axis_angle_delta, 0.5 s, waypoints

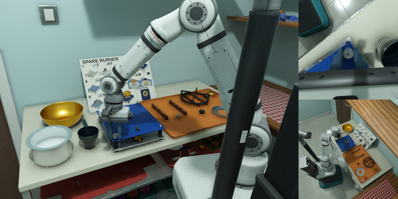R 295 415 80, -1 -1 -100, 27 96 -1, 23. Base. Camera -451 436 585, 89 -18 -42, -19 -98 3

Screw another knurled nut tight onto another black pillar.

position: 0.2 0.0 0.1; rotation: -0.01 -0.01 -1.00 65.3; gripper: 1.6
base: 0.0 0.0 0.0
